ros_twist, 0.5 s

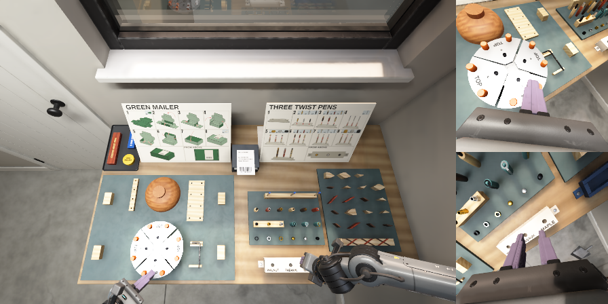R 121 -280 981, 0 0 -100, -46 -89 0, 27. L 84 268 979, 52 -45 -73, -62 -78 4, 0. Base. Head 0 69. Camera 216 0 1813, 36 0 -93, 0 -100 0

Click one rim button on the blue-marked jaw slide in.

right_twist: {linear: {x: 0.000, y: 0.000, z: 0.000}, angular: {x: 0.00, y: 0.00, z: 0.00}}
right_gripper: {position: 0.027}
left_twist: {linear: {x: 0.001, y: 0.061, z: -0.025}, angular: {x: 0.74, y: 0.98, z: 0.20}}
left_gripper: {position: 0.000}
cmd_vel: {linear: {x: 0.000, y: 0.000}, angular: {z: 0.000}}
head: {pan: 0.00, tilt: 0.00}
